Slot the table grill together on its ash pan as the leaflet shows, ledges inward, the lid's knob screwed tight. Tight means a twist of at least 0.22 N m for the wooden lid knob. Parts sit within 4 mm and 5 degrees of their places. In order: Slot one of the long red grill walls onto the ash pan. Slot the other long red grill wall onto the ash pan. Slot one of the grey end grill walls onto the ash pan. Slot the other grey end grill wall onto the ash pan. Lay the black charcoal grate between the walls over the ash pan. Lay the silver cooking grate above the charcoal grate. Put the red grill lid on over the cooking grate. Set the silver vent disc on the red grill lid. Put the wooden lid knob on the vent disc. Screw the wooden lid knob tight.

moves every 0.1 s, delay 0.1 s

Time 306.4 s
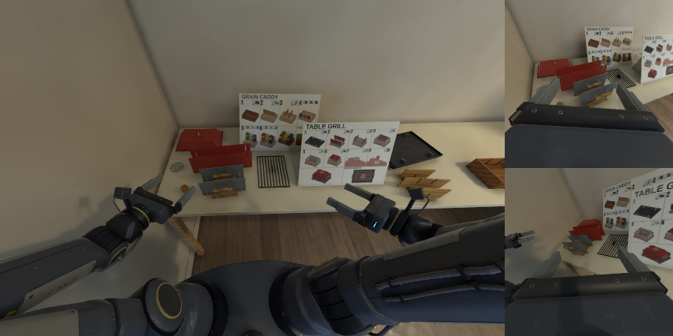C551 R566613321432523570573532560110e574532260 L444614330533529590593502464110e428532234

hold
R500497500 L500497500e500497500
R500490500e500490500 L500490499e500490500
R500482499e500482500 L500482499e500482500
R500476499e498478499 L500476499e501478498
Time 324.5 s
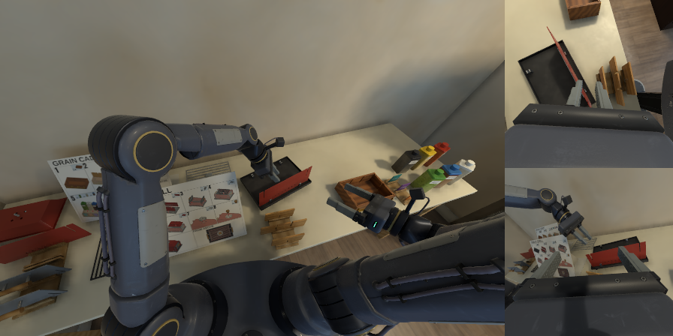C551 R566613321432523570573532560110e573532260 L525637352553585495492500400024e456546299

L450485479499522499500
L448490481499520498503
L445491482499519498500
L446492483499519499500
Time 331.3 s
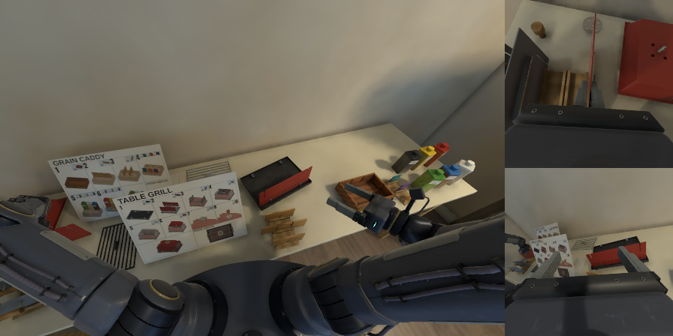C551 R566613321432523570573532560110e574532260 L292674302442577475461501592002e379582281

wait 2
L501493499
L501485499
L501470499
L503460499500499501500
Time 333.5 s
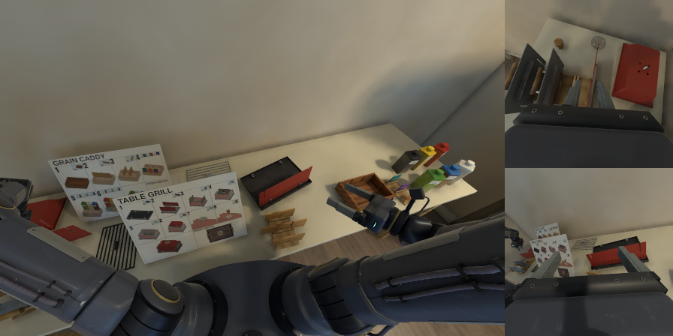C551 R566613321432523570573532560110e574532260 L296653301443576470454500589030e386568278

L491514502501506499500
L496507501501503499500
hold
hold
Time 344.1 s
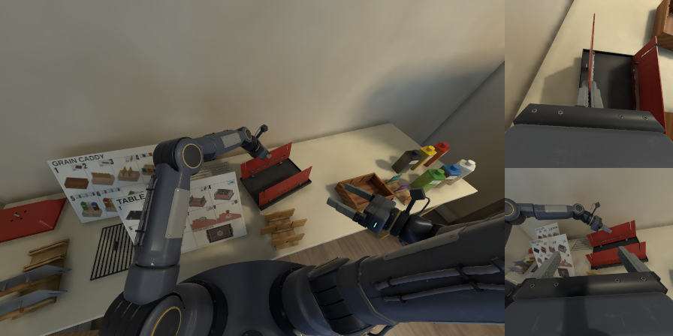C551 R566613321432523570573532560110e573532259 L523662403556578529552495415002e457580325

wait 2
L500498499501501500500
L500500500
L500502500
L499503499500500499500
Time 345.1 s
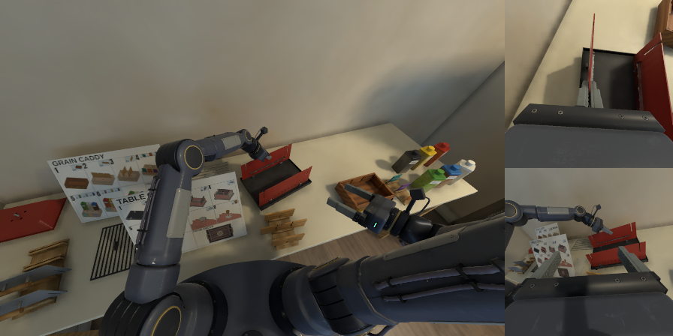C551 R566613321432523570573532560110e573532259 L524665404556577529551495414002e457583326

L499502498
L499503499
L499503499
L499503499
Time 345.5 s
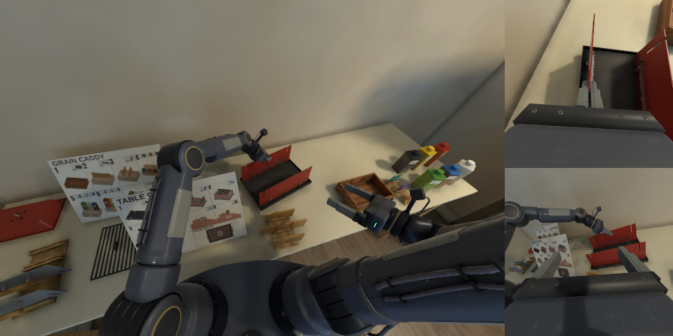C551 R566613321432523570573532560110e573532259 L524668404556577529551495414002e457584326

L499503499
L499502499
L498500499
L498499498
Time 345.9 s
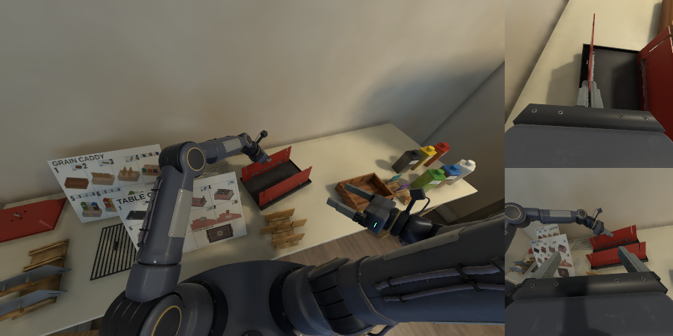C551 R566613321432523570573532560110e573532259 L524670404557577529551495414002e457586327

hold
hold
L499500499500500500522
hold
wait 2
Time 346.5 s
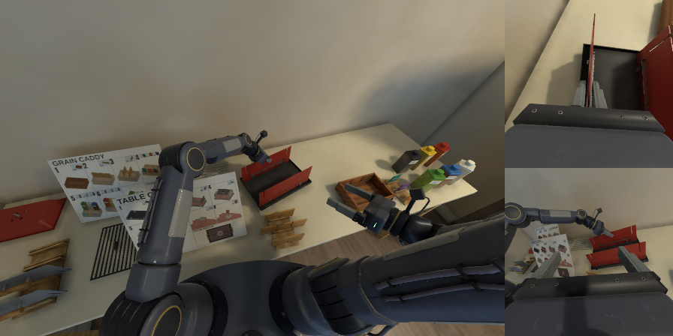C551 R566613321432523570573532560110e573532259 L524670404556577529551495414019e457586327

hold
hold
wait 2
L499493499
L499485498
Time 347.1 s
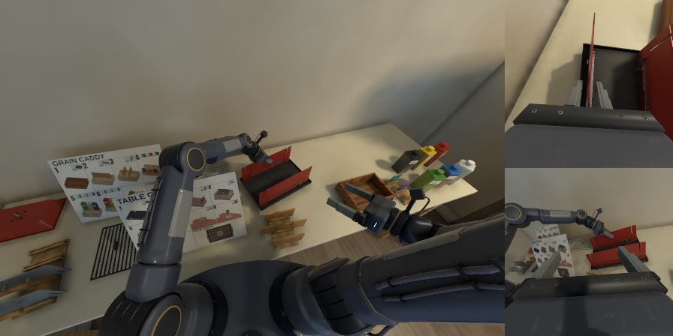C551 R566613321432523570573532560110e573532259 L524670404556577529551495414024e457586327

L495475496501501500500
L488469493501502499500e484479493
L478465487501503498500e472475491
L470466482501504498500e465473487
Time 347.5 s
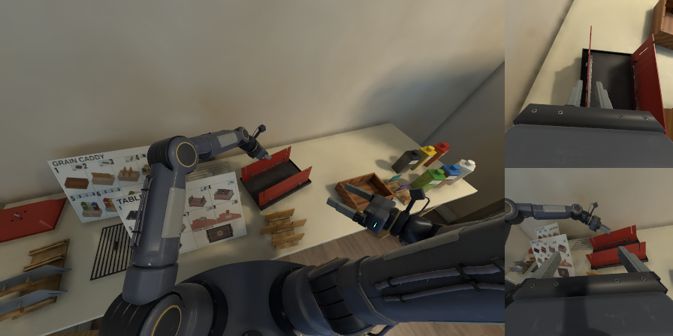C551 R566614321432523570573532560110e573532259 L521659402558576529549496413024e454579325

L465468479501506498500
L461470477501507497500
L458470476501506497500
L458471475501507497500
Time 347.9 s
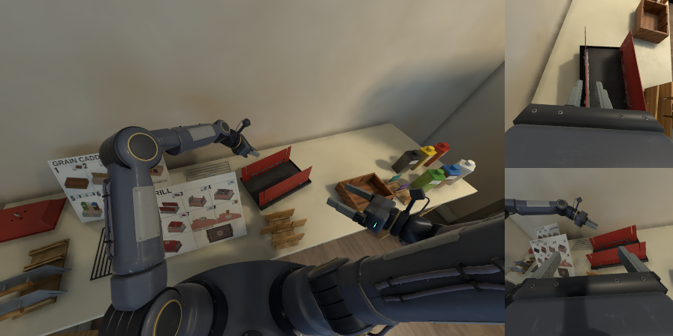C551 R566614321432523570573532560110e573532260 L505646393563574526542496409024e437568318

L458472474502509497500
L458475473502511498500
L458478469502514500500
L460483465502518502500
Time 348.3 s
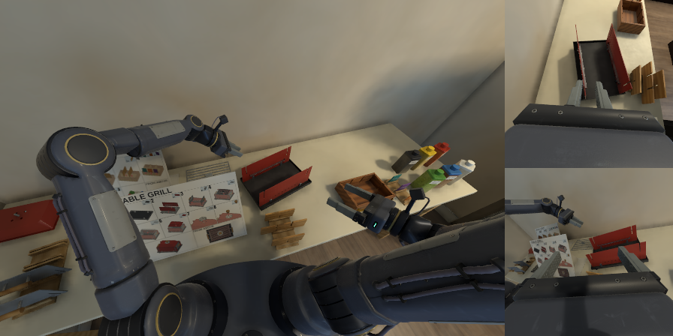C551 R566613321432523570573532560110e574532260 L488634382568571519529498404024e421560307

L460487462502522503500
L459489461501525503500e480498483
L458490460501526504500e482499484
L457490460502526504500
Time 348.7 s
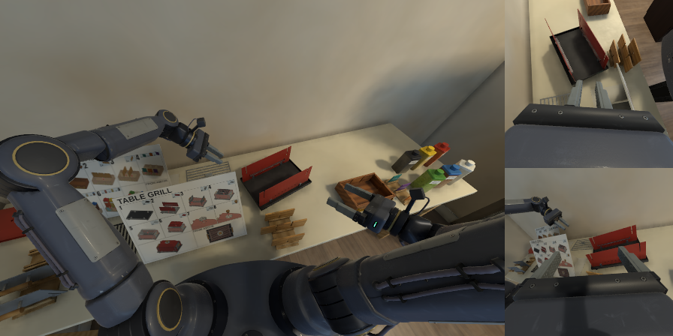C551 R566613321432523570573532560110e574532260 L470628366567574499497502400024e411557297

L457489459502526504500
L457489459501527504500
L456489459501527504500
L455490460501526504500
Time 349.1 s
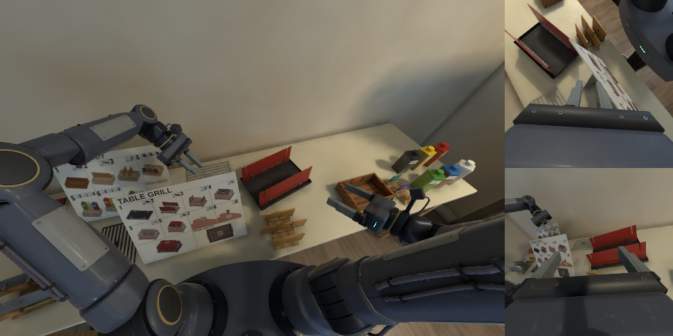C551 R566613321432523570573532560110e573532260 L452624349558578477459503409024e406554290

L456492460501526504500
L455494461501527504500
L455499462500527504500
L453505463500528504500
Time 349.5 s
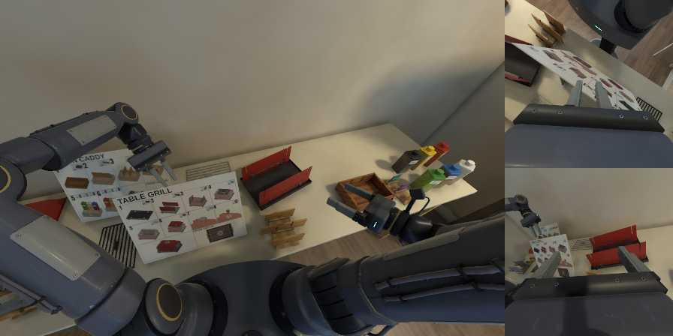C551 R566613321432523570573532560110e573532260 L433621332541582460428502431024e404551282

L454511465500528504500e493498487
L453514465500529504500e493498486
L452515465500529504500e496496484
L452515467500529504500e498495482
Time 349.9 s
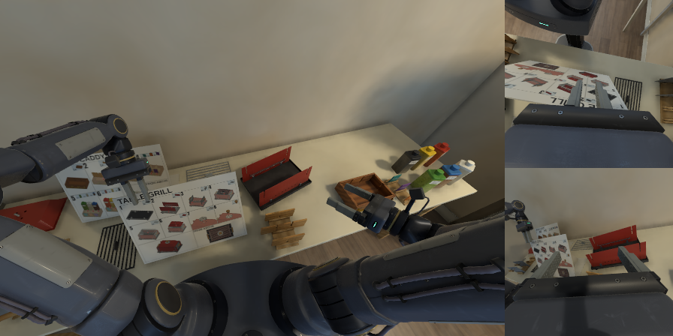C551 R566614321432523570573532560110e574532260 L413626317517584448406498467024e402549275

L453515468500529504500
L452515467500529504500
L453514468500529504500
L453514468499529503500
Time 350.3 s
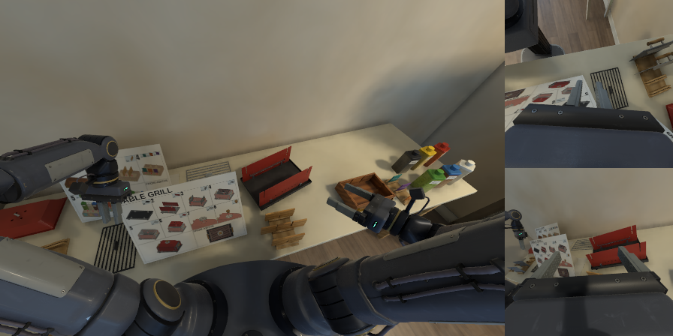C551 R566613321432523570573532560110e574532260 L392633303490584447401493508024e402546267

L452515469499529503500
L454515470500528504500
L453514470499527504500
L454513471499525502500
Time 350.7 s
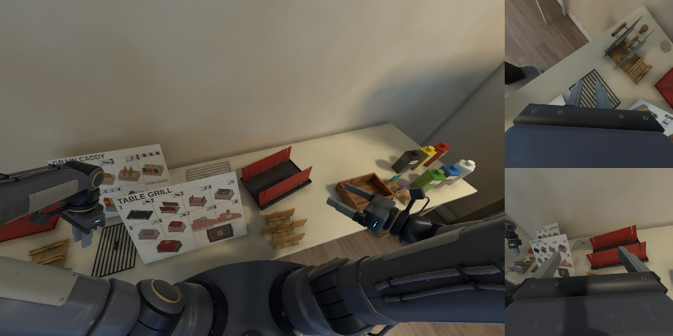C551 R566613321432523570573532560110e574532260 L372639290465582456413489548024e405542258

L453514472499522501500
L454514473498518500500
L453514473498515500500
L454514473498513499500e489506493
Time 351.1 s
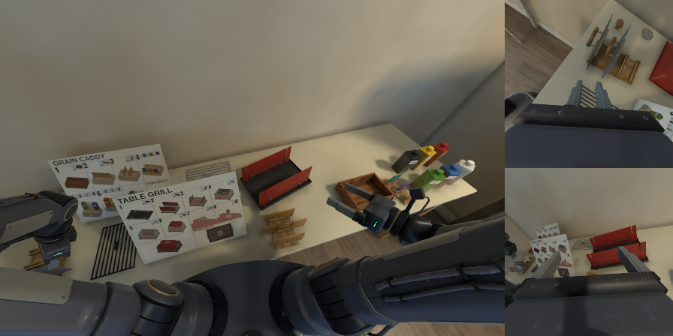C551 R566613321432523570573532560110e574532260 L352646278452581466432491573024e407541253

L454514473497512498500
L454514473497512498500
L453513474498512499500
L453514473498512499500
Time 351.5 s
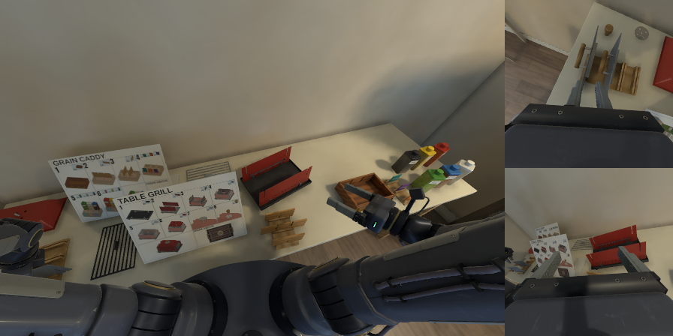C551 R566613321432523570573532560110e574532260 L332652267449581471446496584024e401544250

L458513475498510498500
L464510479498509498500
L474507485499507499500
L485504491500504500500
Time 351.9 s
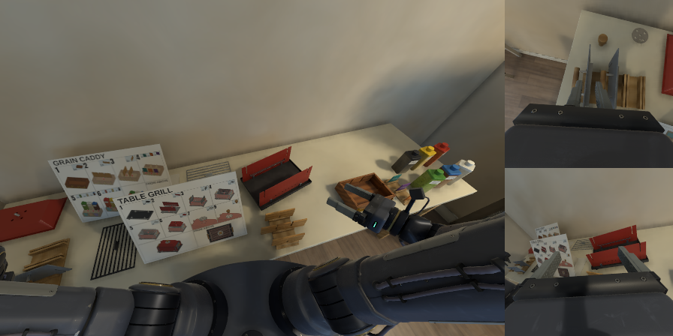C551 R566613321432523570573532560110e574532260 L315657257448582476459500591024e394550248

L494501496
hold
hold
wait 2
L501500500
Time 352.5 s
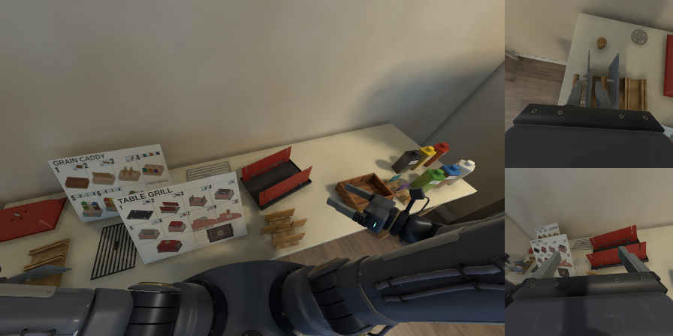C551 R566613321432523570573532560110e574532260 L313658256447582478461500592024e392552247

L502500501
hold
hold
hold
L500502500
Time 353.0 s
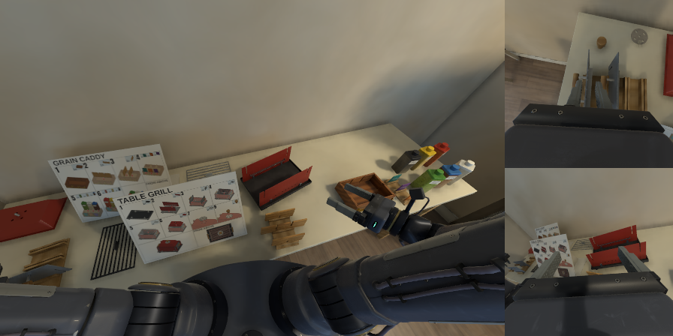C551 R566613321432523570573532560110e574532260 L313658256447582478461500592024e392552247

L500505500
L501510501
L501515501e492509500
L501517500e490510500
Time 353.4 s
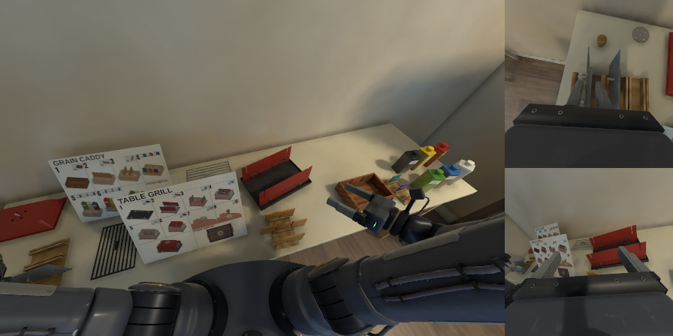C551 R566613321432523570573532560110e574532260 L313662257447582478461500592024e390553248

L501517499
L501514500
L501511500
L501506499
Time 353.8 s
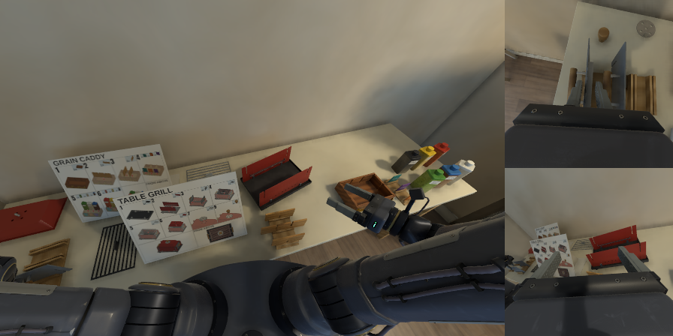C551 R566614321432523570573532560110e574532260 L313669257447582478461500592024e387558249

L501503499
L501501500
hold
hold
L501499499500500500476
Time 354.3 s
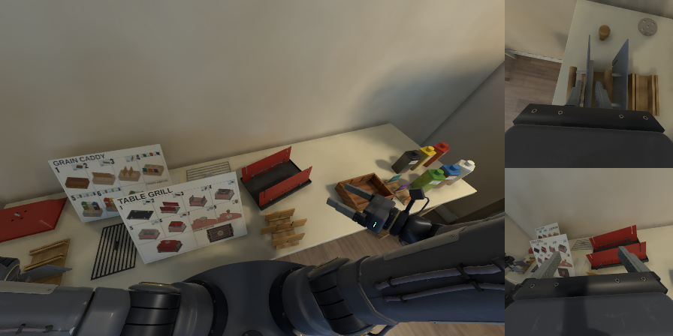C551 R566614321432523570573532560110e574532260 L313670257447582478461500592024e385559249

hold
hold
hold
L500499500
hold
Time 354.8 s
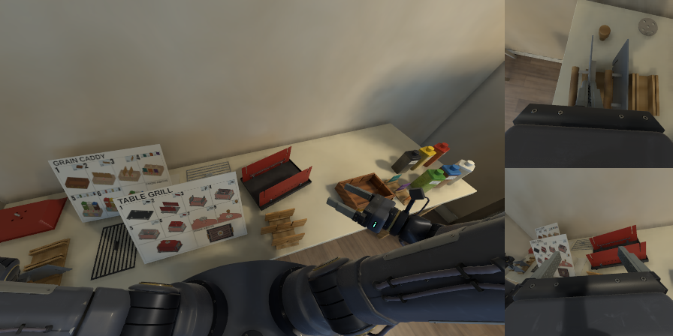C551 R566614321432523570573532560110e574532260 L313670256447582478461500592002e385559249

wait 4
L500499499
hold
hold
hold
L501493499
L501486499
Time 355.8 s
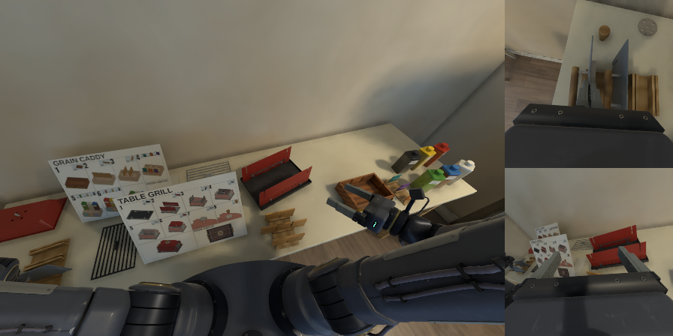C551 R566614321432523570573532560110e574532260 L313670256447582478461500592002e385559249

L501472500
L503460501
L508453504501502500500
L514454509502504500500
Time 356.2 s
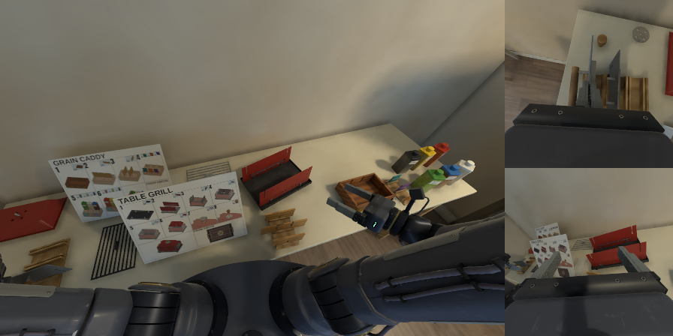C551 R566613321432523570573532560110e574532260 L314658257448582478461500592002e391553247

L522456515502506499500
L529459521503508498500
L534463523504508498500
L536464525504509499500
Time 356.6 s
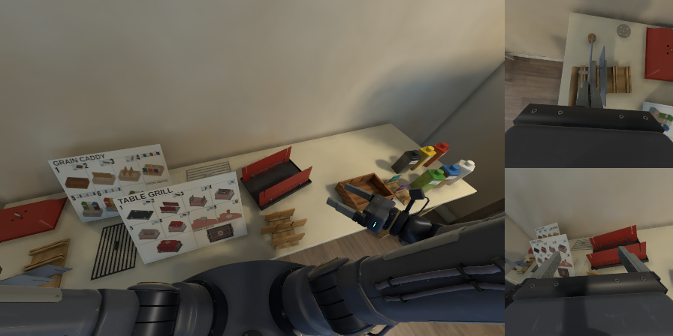C551 R566613321432523570573532560110e574532260 L324640264448585487470496595002e406541245

L537466525503510499500
L539468526503510499500
L540473526502509500500
L543475527500510502500
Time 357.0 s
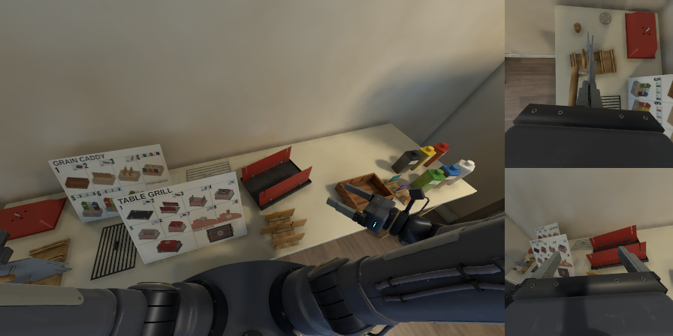C551 R566614321432523570573532560110e574532260 L340627275449586498484492598002e424533245

L545478525499511503500e544492498
L545481524499510503500
L545482525498510504500
L546481526498511504500
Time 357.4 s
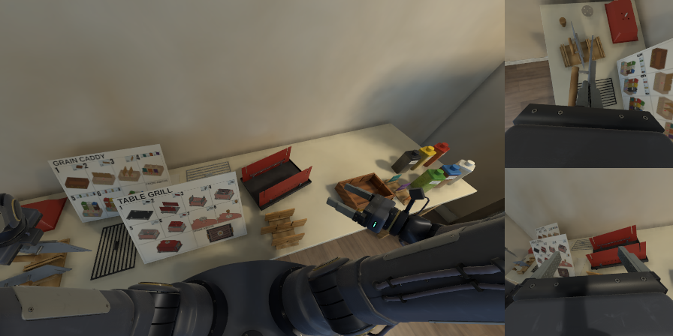C551 R566614321432523570573532560110e574532260 L359618286446584505499494600002e442529243

L546481525498511503500
L545481525498511503500e531503487
L545481525498510503500e528504488
L545482525498510503500e522505486
